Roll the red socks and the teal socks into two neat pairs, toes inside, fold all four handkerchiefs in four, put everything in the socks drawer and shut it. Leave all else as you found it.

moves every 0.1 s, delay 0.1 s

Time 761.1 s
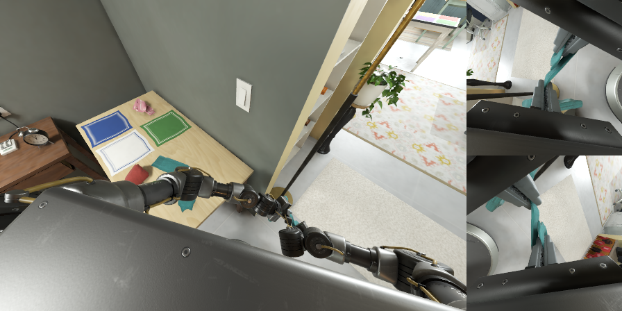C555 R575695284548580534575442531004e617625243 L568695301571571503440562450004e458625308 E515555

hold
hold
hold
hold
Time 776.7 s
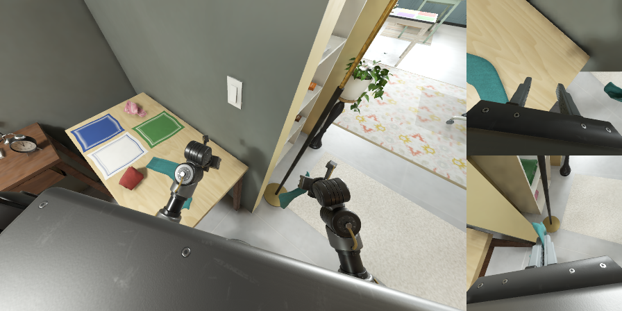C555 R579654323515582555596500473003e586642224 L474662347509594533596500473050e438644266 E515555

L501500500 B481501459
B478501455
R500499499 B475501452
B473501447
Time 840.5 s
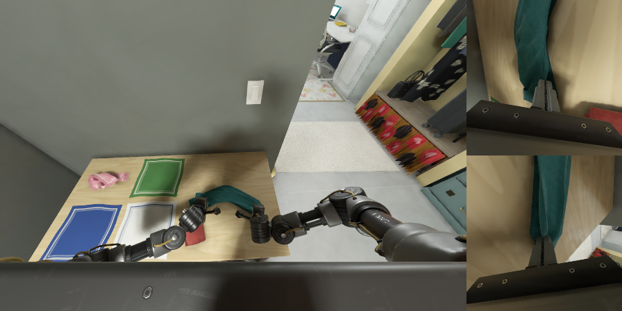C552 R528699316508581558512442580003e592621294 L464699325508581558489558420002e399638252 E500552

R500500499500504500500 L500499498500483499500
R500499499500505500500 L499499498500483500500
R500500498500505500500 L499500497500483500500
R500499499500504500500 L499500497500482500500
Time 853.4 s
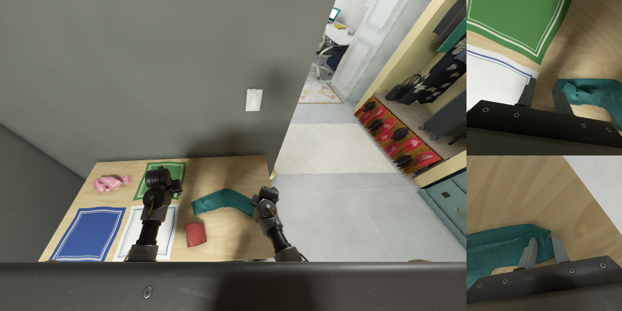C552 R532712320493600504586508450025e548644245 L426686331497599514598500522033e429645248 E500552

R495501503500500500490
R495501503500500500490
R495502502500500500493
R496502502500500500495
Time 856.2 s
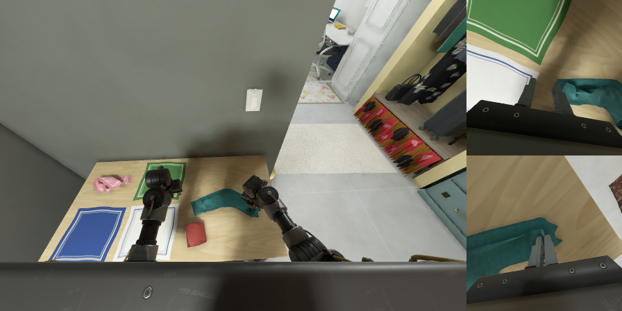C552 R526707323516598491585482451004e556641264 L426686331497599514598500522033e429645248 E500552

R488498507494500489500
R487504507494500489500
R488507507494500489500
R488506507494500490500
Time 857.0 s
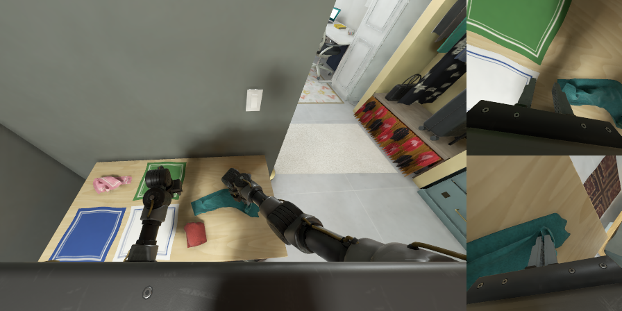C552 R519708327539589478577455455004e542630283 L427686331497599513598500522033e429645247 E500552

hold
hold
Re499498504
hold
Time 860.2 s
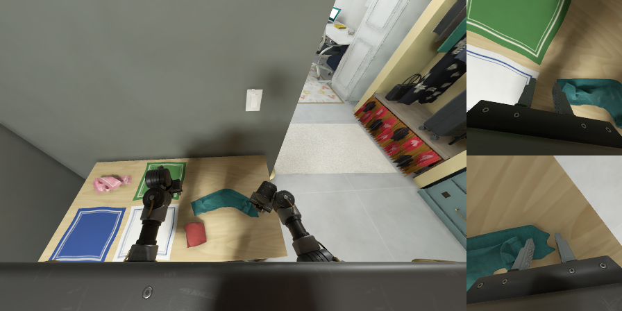C552 R534712321499600501587502450043e565644253 L426686331497599513598500522033e429645247 E500552

R500503500500501500493
R499501500
R497501501500500500486
R496501502
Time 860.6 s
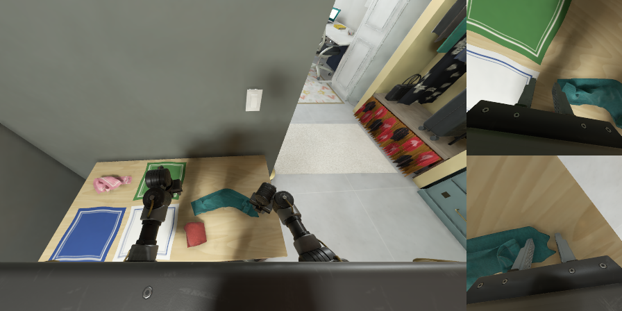C552 R533713321499600502586502449031e565644254 L426686331497599514598500522033e429645248 E500552

R497501502500500500490
R496501502499500500490
R497501502499500500494
R496501502
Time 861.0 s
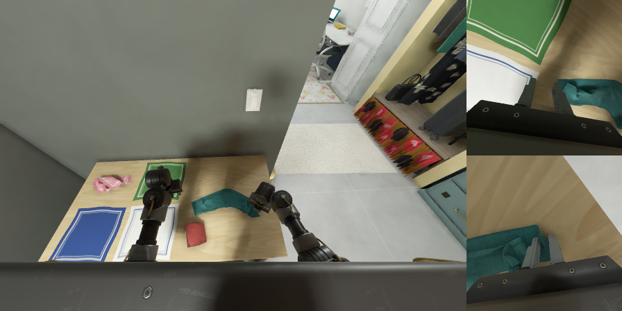C552 R532713322498600501586502450013e564644256 L426686331497599514598500522033e429645248 E500552

R496501502500500500494
R496501502500500500494
R497501502
R497501501
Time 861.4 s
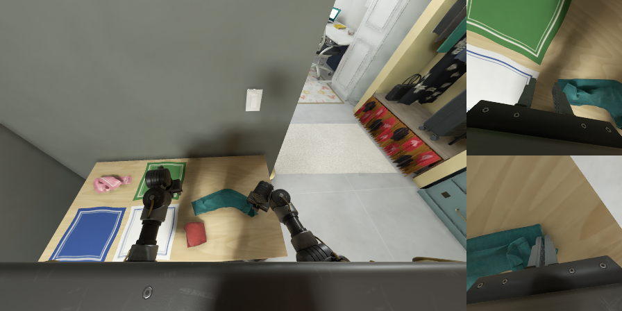C552 R530713323498600501586502450005e563644257 L426686331497599514598500522033e429645248 E500552

hold
hold
R500501500
hold
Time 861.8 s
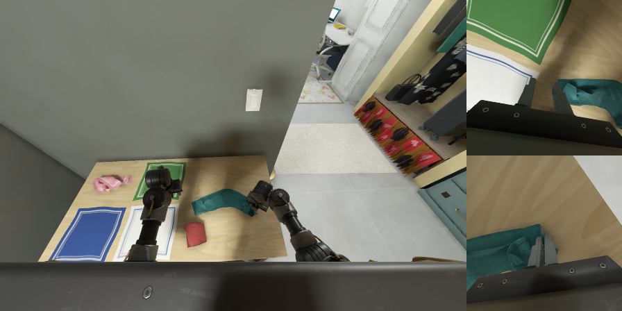C552 R530713323498600501586502449005e563644257 L426686331497599514598500522033e429645248 E500552

hold
R499496501499499497500
R497491501497500495500
R496487502496500494500
R496487502496500493500
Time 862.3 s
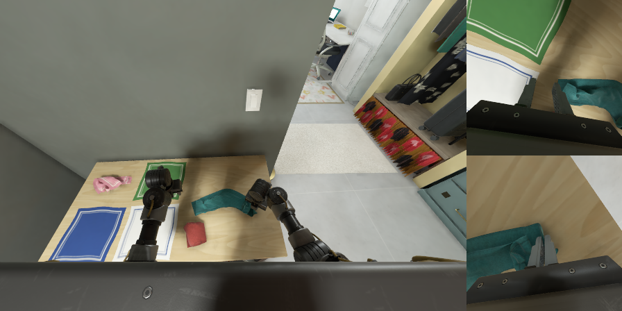C552 R529710323504600498586496450005e560643259 L426686331497599514598500522033e429645248 E500552

R493488504496500492500
R490490506495500491500
R487491507494500491500
R486493508494500491500
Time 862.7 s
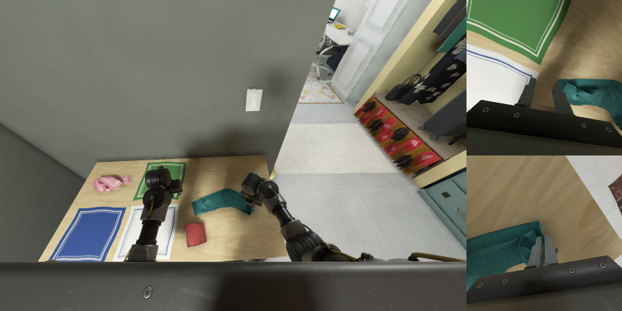C552 R525705326516598491585482451005e555640267 L426686331497599514598500522033e429645248 E500552

R484498509494500490500
R484503509494500489500
R484505509494500489500
R486504508494500490500
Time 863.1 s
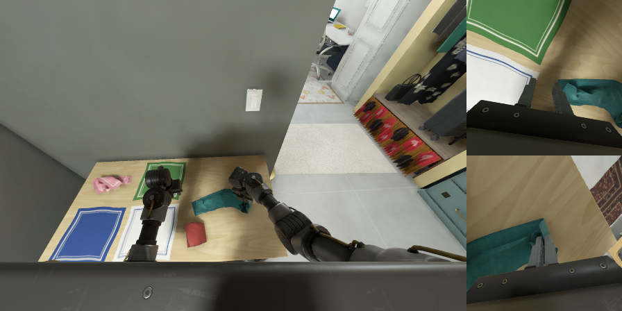C552 R519706329531593482581464453004e546632282 L426686331497599514598500522033e429645248 E500552

R491502506496500493500e479477527
Re491487515
R500500500500500500513
R499501500e498495506
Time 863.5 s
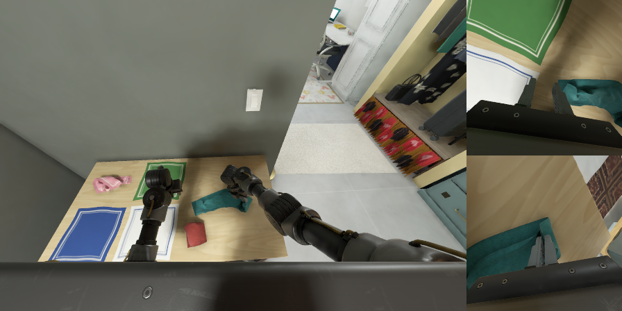C552 R516707331537591479578457455004e540626289 L427686331497599514598500522033e429645248 E500552

R497502502500500501524
R494502503501500503500
R492502504503500505506
R493501504504500506500
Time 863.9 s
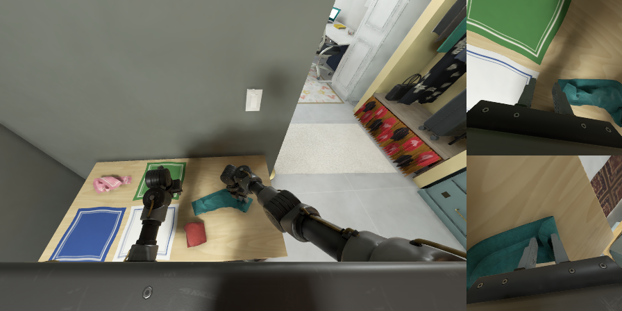C552 R515707332534592480579460454030e539624291 L426686331497599514598500522033e429645248 E500552

R494501503504500507500
R494501504504500508500
R493498504504500508506
R493486503505500509500
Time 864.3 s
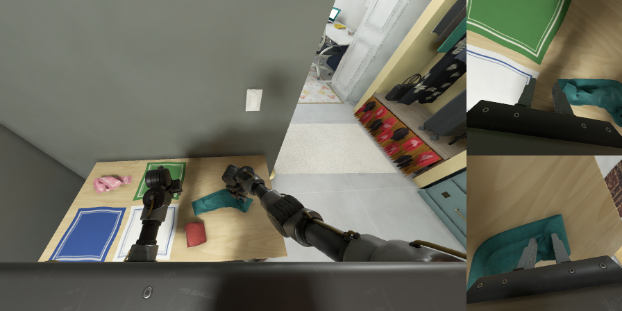C552 R511707334523596486583473452036e543628287 L426686331497599514598500522033e429645248 E500552

R495474502507500511503
R509479495508500512500
R523491487508500513503
R531500482507500513500
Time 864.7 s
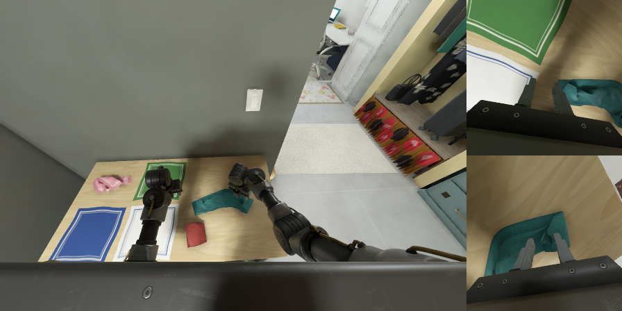C552 R514700332506600497586493450042e550638272 L427686331497599514598500522033e429645248 E500552

R531501483507500512500
R520501489505500508500
hold
hold
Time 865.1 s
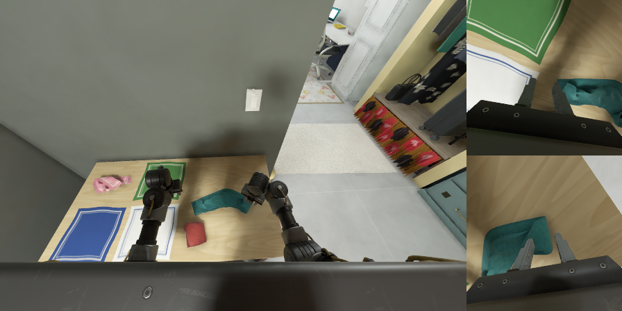C552 R522700328494600504586508450042e553643259 L426686332497599514598500522033e428645248 E500552

R500500500
hold
hold
R499510500501499501500
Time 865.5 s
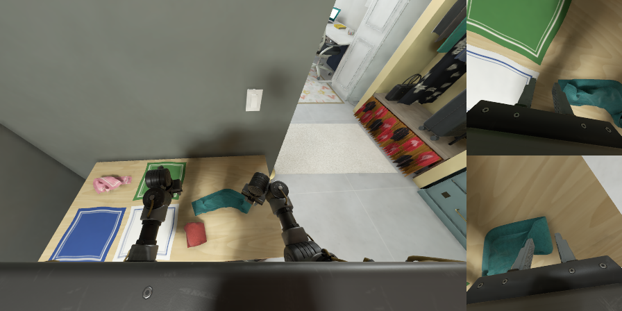C552 R522700327494600504586507450042e554643258 L426686331497599514598500522033e429645248 E500552

R497520500501498503500
R497524501501498503500
R496523501502498503500e520498509
R498519500e517498508
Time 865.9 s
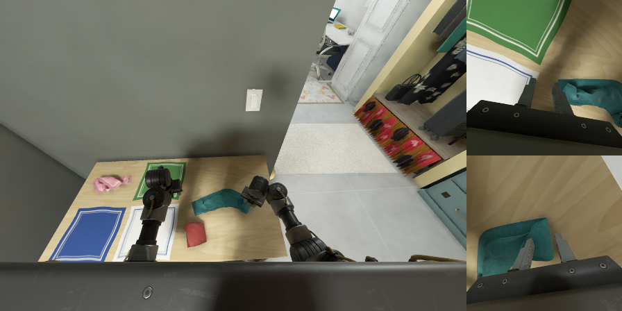C552 R521709328491599506587511453042e561643261 L426686331497599514598500522033e429645248 E500552

R500515499
R500507500
R500503500500499501491
R498503501
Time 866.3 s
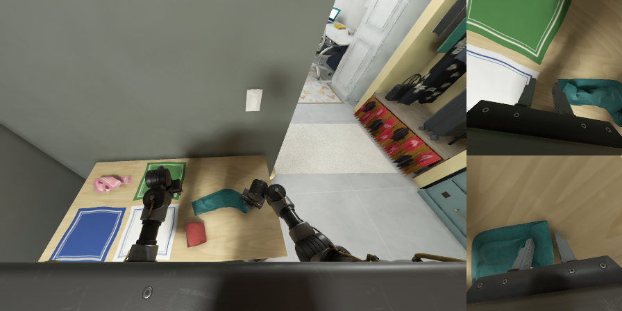C552 R521712328489599507587513453037e564642263 L426686332497599514598500522033e429645248 E500552

R497503502500500500488
R497502501
R498503501499500499490
R496503502499500499490
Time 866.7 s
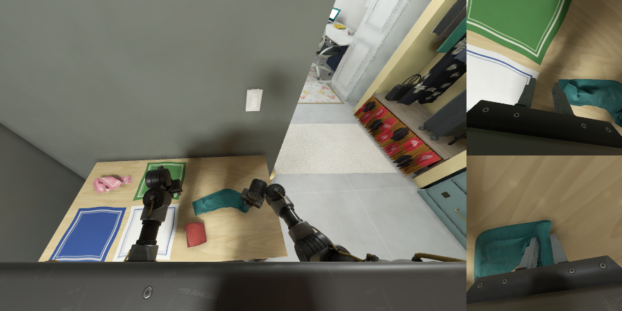C552 R519712329489599507588513453016e563642264 L426686331497599514598500522033e429645248 E500552

R497504501499500499492
R496504502500500500492
R496504502
hold
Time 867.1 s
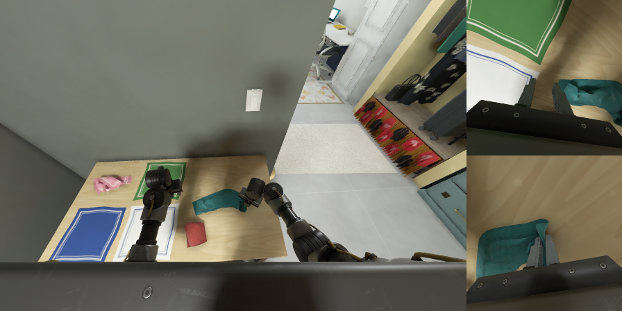C552 R517712330489599507588513453008e562642266 L426686332497599514598500522033e429645248 E500552

hold
R499504500
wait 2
R499504500e502499505
Re506497511
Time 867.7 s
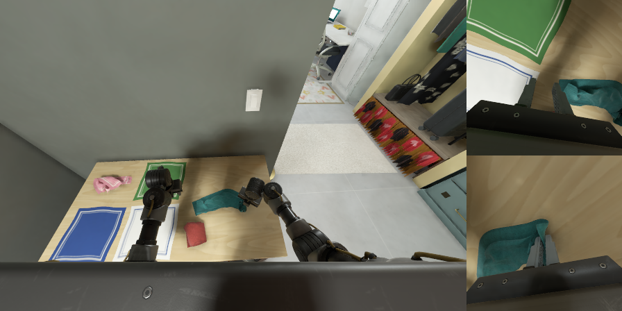C552 R517712330489599507588513453008e562641266 L426686332497599514598500522033e429645248 E500552

Re510495515
Re511493517
R500501499498500498500
R499496500496500494500e491495514
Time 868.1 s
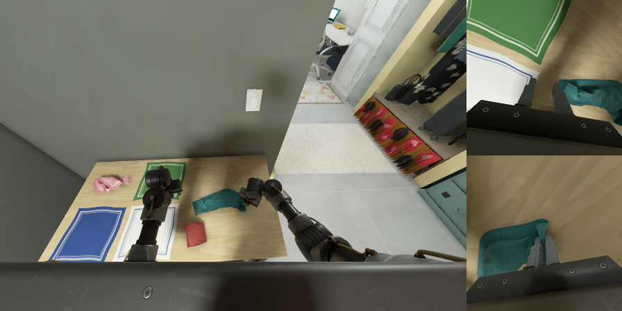C552 R517712330489599507588513454008e565639272 L426686332497599514598500522033e429645248 E500552

R498491500495500492500e482495513
R498488501495500491500
R494486503495500491500
R486483507495500490500
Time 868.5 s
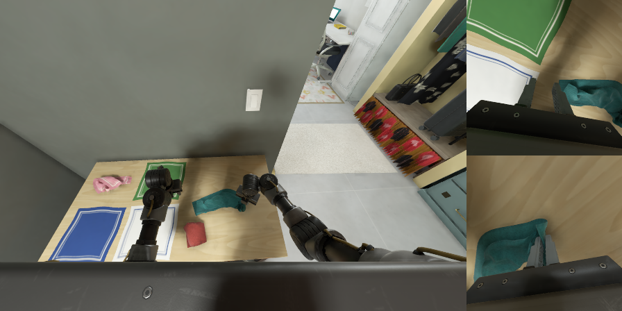C552 R516708330500600500588500453008e557637276 L426686331497599514598500522033e429645248 E500552

R480486510494499489500
R477494511494498489500
R476504511495498490500
R477511511496498492512
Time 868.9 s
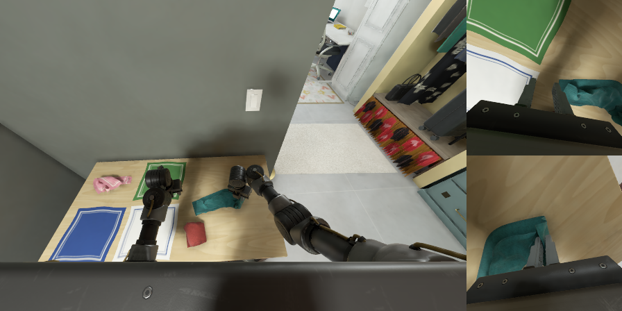C552 R508704334515599492588483455008e544627289 L426686331497599514598500522033e429645248 E500552

R484511509
R492506505500499499517e486483513
R494503503501500502500e496493505
R493500504502500504500e500499501
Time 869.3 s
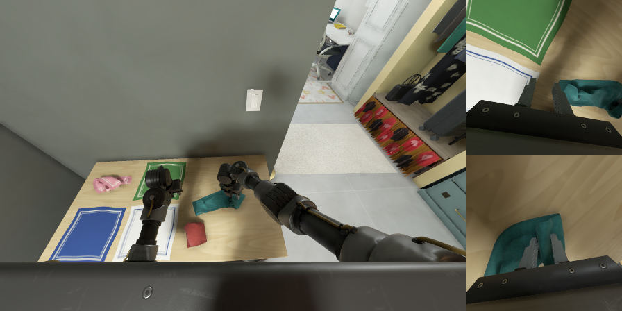C552 R503708337521597490587476457031e536619296 L427686331497599514598500522033e429645248 E500552

R492500503502500505500e503502499
R492500504503500505500
R491500504502500504500
R492500503502500504500
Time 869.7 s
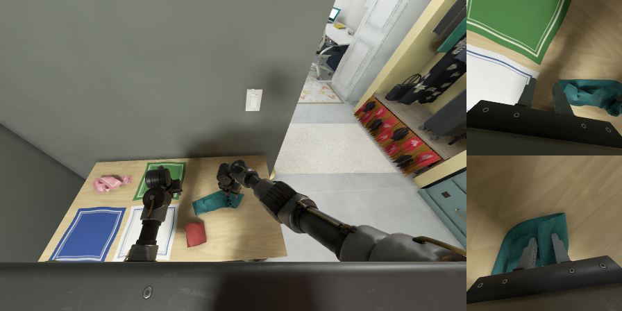C552 R499708339514599493589484456031e536619296 L426686331497599514598500522033e429645248 E500552

R491499504502500505500
R492500504502500505500
R494500503502500503500e500497503
Re498491509
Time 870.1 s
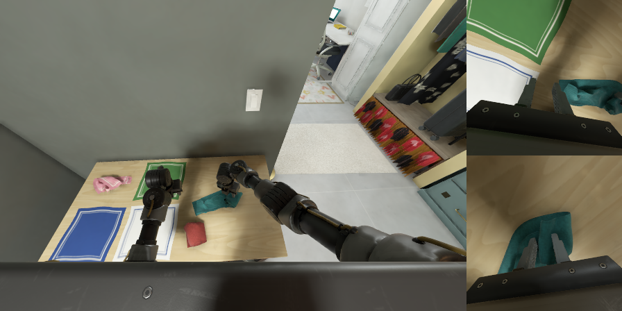C552 R495708341508600496589491456031e537619296 L426686331497599514598500522033e429645248 E500552

Re496486513
Re494484514
R500499500500500501506e492483513
R498488501501500504500e507494509
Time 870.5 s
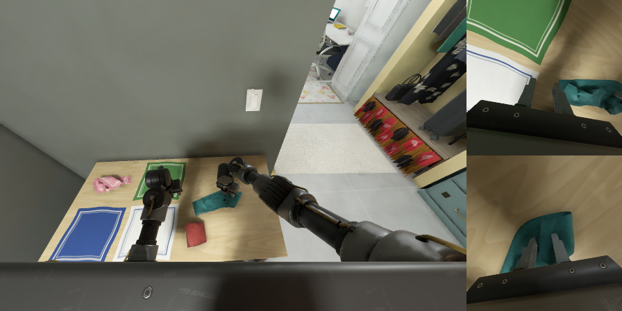C552 R495708341508600497589492456031e534613301 L426686331497599514598500522033e429645248 E500552

R496473502503500507500
R507469496503499508500
R524473487502497507500
R533479485502496505500e544519490
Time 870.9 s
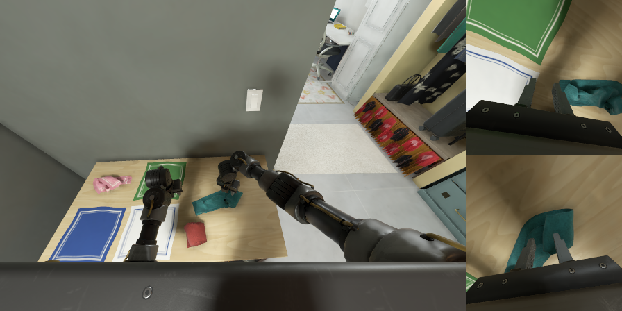C552 R495699340500600500590500457037e544617301 L427686331497599513598500522033e429645248 E500552

R530482487503496504500e546499508
R529485487502496503500e550483521
R539490486499495501500e553481519
R548493488498495500500e554485510
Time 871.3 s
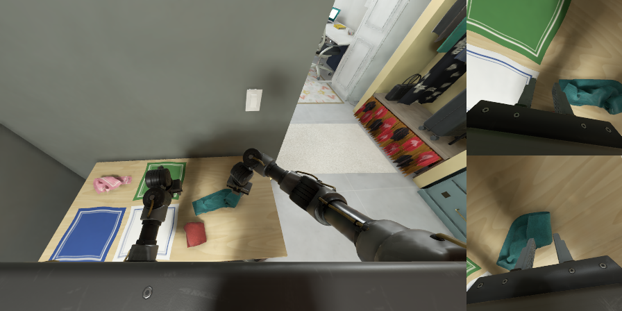C552 R509691334493600504593508463037e570617304 L426686331497599514598500522033e429645248 E500552

R554493490499494500500e557483506
R554493490499494500500e557477504
R553494490499494500500e556472504
R552494490500494500500e554471501
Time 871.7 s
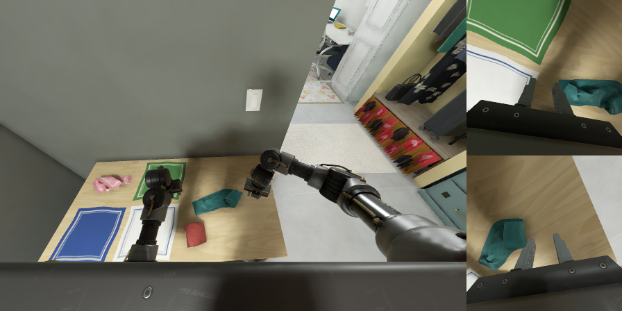C552 R530688329494600503595507470037e593608306 L426686331497599514598500522033e428645248 E500552

R552494490500494500500e551476493
R549493491499494501500
R531496494499496501500
hold
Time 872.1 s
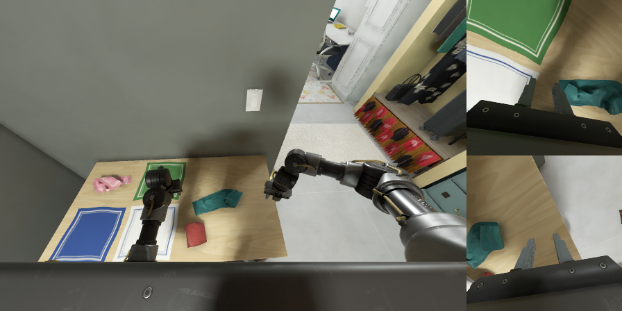C552 R551686325493600502597507478037e611600302 L426686331497599514598500522033e429645248 E500552

R500500500
hold
hold
hold
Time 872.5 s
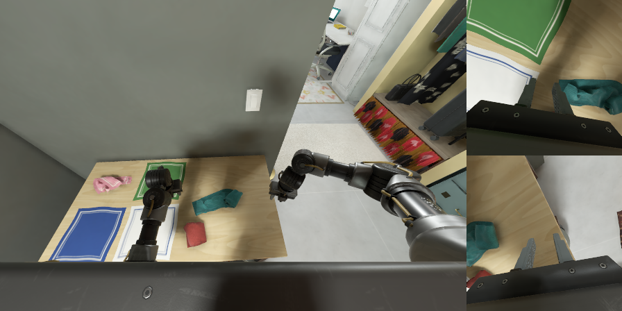C552 R552686325493600502598507479037e611600302 L427686331497599513598500522033e429645247 E500552

L520504501500505501503
L539508502500510502500
L547510503501512503500
L547510504501512502500
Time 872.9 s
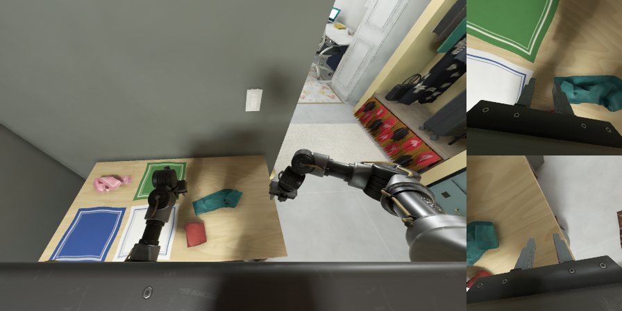C552 R552686325493600502597507479037e611600302 L437688332496599514599502513036e428645249 E500552

L546510504500512502500
L548510504500513502500
L548510503501513502500
L548510503501512502500
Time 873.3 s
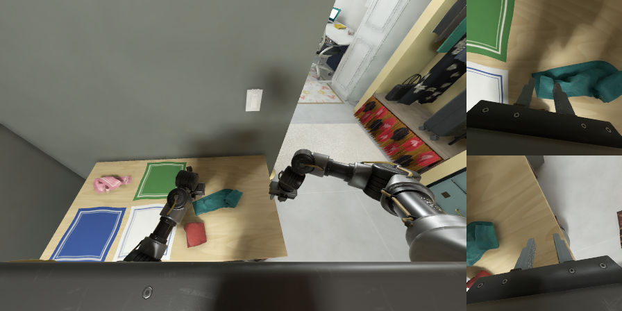C552 R552686325493600502598507479037e611600302 L456693333495599515600506495036e430644254 E500552

L547510503500512502500
L547510503500512502500
L547509503500512501500
L547509503501513501503
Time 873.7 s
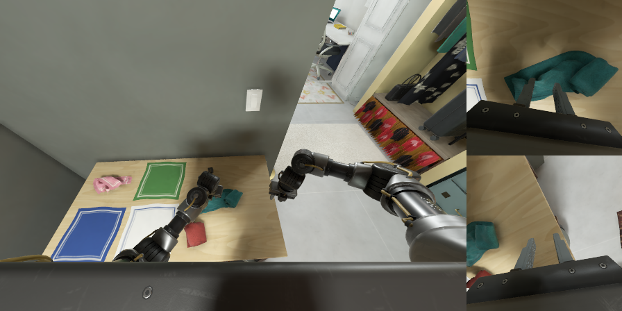C552 R552686325493600502598507479037e611600302 L476697335494598516597510478036e437642262 E500552

L547509503501513502500
L544509503500511502500
L528506502500507501500
Le503498506
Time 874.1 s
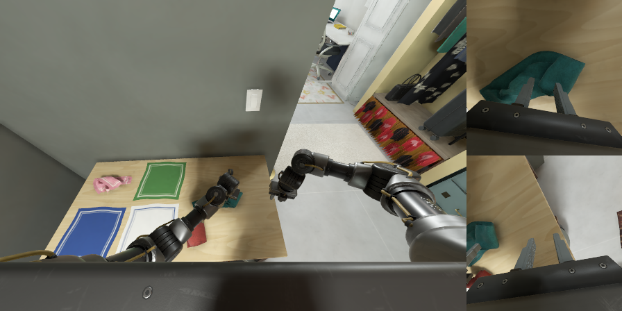C552 R552686325493600502597507479037e611600302 L495701336494598518592513462039e446639269 E500552

L503500500
L515503501500504500500
L533508502500509501500
L529517502500508502500e519489517
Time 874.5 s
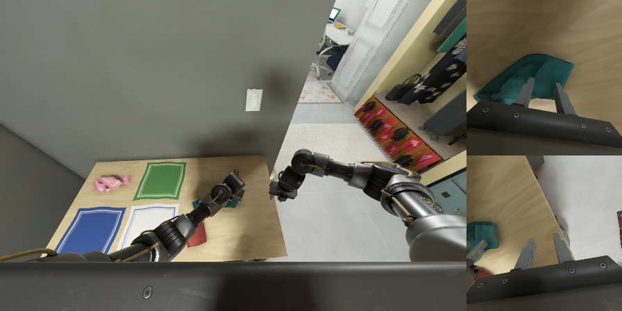C552 R552686325493600502598507479037e612600302 L501702336495598518590513457039e451637273 E500552

L514525501e510492513
L501523500e503496507
L497515499e501498504
L498507500
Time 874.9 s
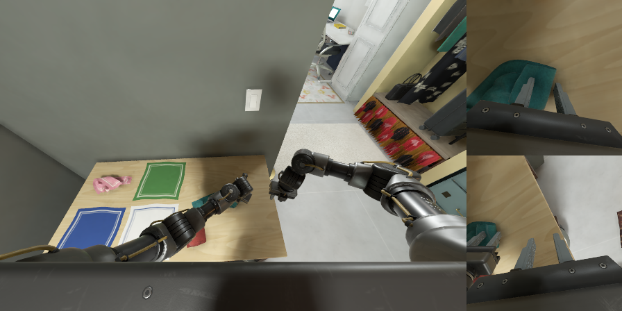C552 R552686325493600502597508479037e610600302 L506711337494598519587515453039e453634277 E500552

L498504500500500499491
L497503500
L495503501499500500486
L495504502
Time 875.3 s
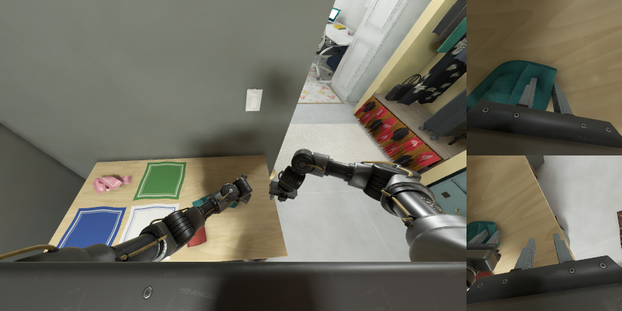C552 R552686325493600502598507479037e611600302 L505711337494598519587515453024e453635278 E500552

L494504502500499499490
L493504502
L494505502499500500493
L494505502499500500493
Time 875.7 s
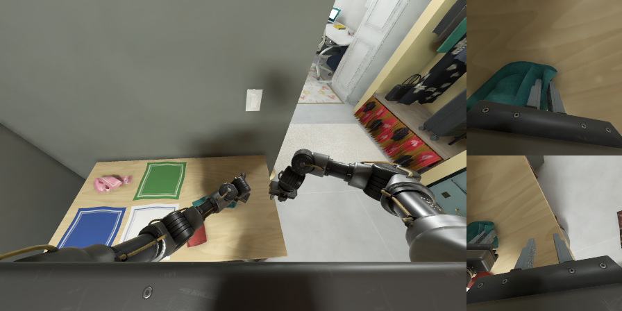C552 R552686325493600502597507479037e611600303 L504711338494598519587514453008e452635278 E500552

L494504502
hold
L496505500
hold
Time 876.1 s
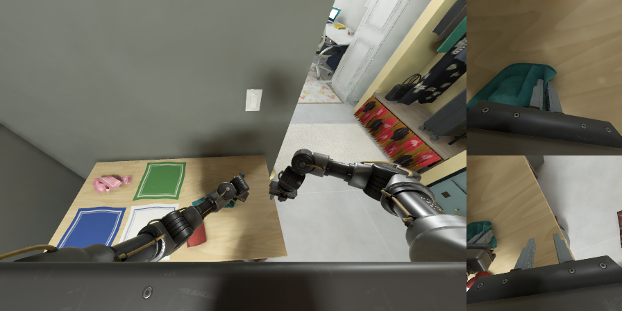C552 R552686325493600502597507479037e611600303 L503711339495598519587514453007e451635278 E500552

hold
hold
Le497498505
Le494495511
Le493493515
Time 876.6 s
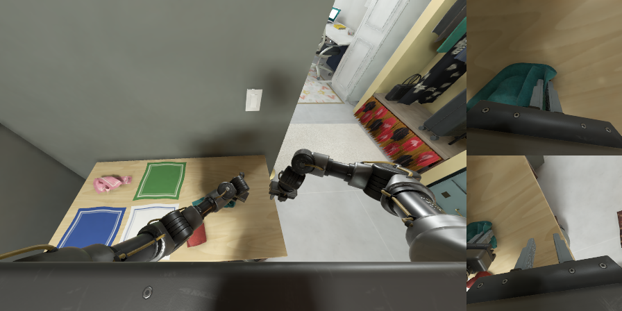C552 R552686325493600502597508479037e611600303 L503711339494598519587514453007e450634280 E500552

Le494492517
Le496490519
Le497488520
L497504500e498487519
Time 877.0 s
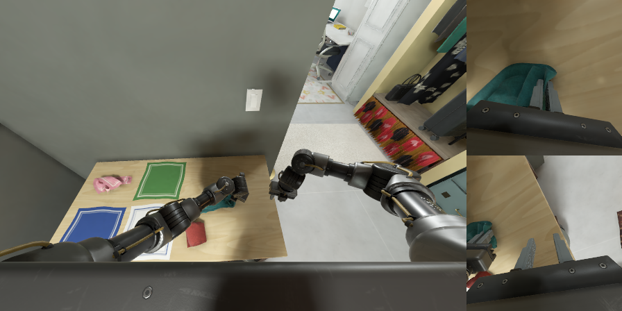C552 R552686325493600502597507479037e611600303 L503711339494598520587514453007e449630288 E500552

L496497499496500495500e491493512
L495489499492500488500
L492487500492497486500
L491489500493494488500
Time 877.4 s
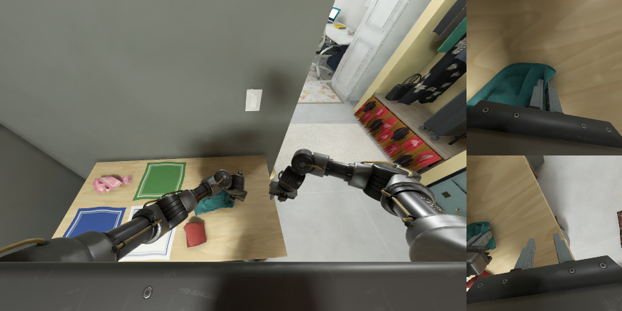C552 R552686325493600502597507479037e611600302 L502708338504599513588502453007e443629289 E500552

L491492500494493490500
L493492499494493490500
L493492500494493491500
L492493501493492491500
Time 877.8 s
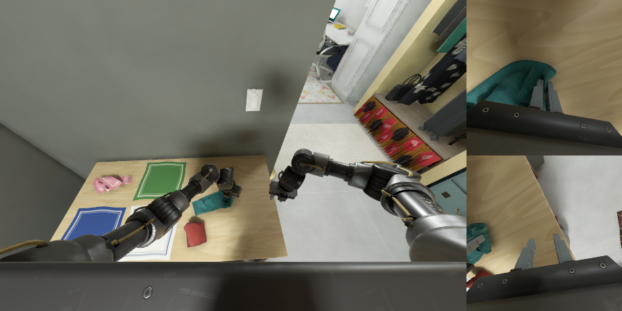C552 R552686325493600502597507479037e611600302 L498704338518598506592485463007e440631287 E500552

L491496501494491489500
L489498500494491487500
L489499499495491486500
L488500500495491486500
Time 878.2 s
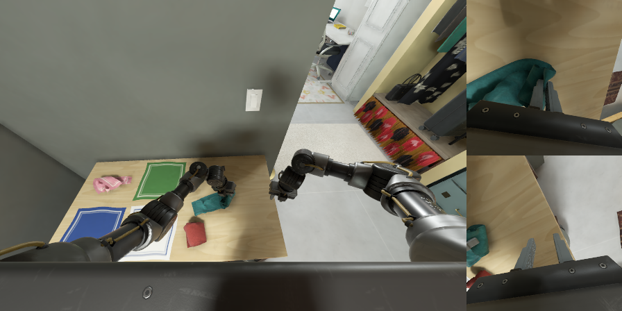C552 R552686325493600502597507479037e611600302 L494703339534594501591467476007e435633285 E500552

L488501500495491487500
L489500501495491487500
L489502500496491487500
L490505499497492488500
